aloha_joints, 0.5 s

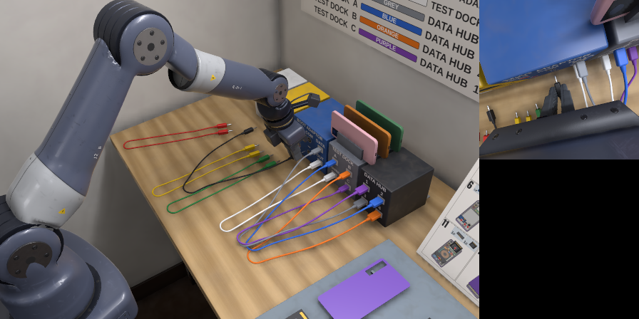R joints 9 55 69 -5 39 14, 657 -106 47, 28 -10 -96, -33 -94 0, 10. Torso joints 488. Camera -18 -600 771, 53 54 -66, 65 -75 -9
[0.155, 0.961, 1.213, -0.089, 0.675, 0.247, 0.09, 0.488]

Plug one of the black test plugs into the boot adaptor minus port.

[0.158, 0.980, 1.213, -0.089, 0.657, 0.236, 0.00, 0.488]
